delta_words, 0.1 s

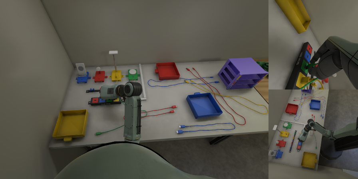R -163 659 463, -15 87 47, -99 -16 -2, 2, tips 16 42 148, 21 71 151, 9 54 75, -14 52 67. Base. Head -17 51. Camera 721, 0 78 62, 100 0 0

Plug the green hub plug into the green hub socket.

R left 1 down 4 tipaway 0 close 2t505514496i503482494m500500500r500500500 B500500500 E501500
